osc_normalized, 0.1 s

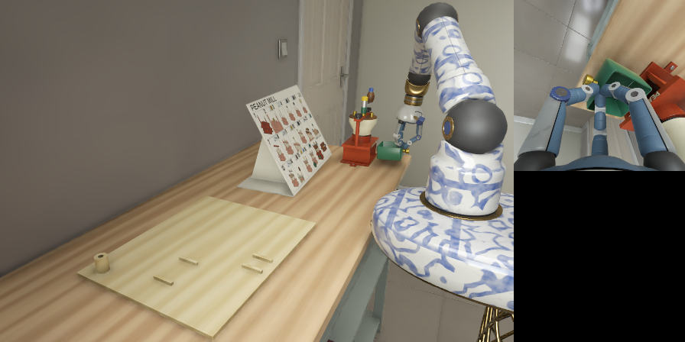R 258 -527 74, 10 1 -99, 99 -1 10, 0, tips 0 -8 143, 5 5 143, -5 5 143. Base. Camera 80 859 475, 46 -82 -35, -87 -48 -2

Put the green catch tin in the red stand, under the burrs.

[0.000, 0.000, 0.000, 0.000, 0.000, 0.000, 0.74, 0.000, 0.000, 0.000, 0.000, 0.000, 0.000, 0.000, 0.000, 0.000, 0.000, 0.000, 0.000]
